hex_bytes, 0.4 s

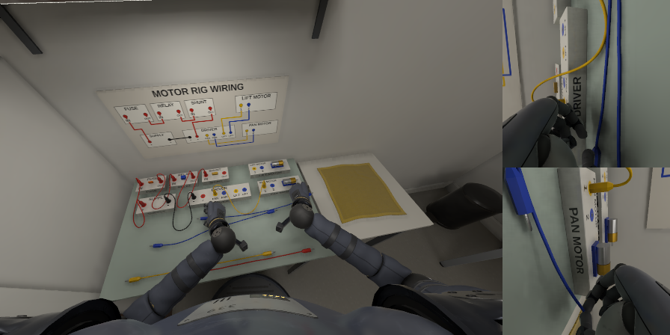R 229 638 350, 65 70 28, -40 0 92, 0, tips 17 39 108, 19 52 108, 7 45 63, -10 43 56, -22 42 51. L -177 661 275, -68 71 18, -26 0 -97, 6, tips 18 -32 106, 18 -62 108, 6 -43 74, -10 -40 66, -22 -39 59. Base. Camera 676, 0 78 63, 100 0 0

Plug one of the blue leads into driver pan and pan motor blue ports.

800800800800800800FFB80080080080080080080080080080080080080080080088C8138788117FE810FFF8007D980180D852801800800800800800800800800800800800800
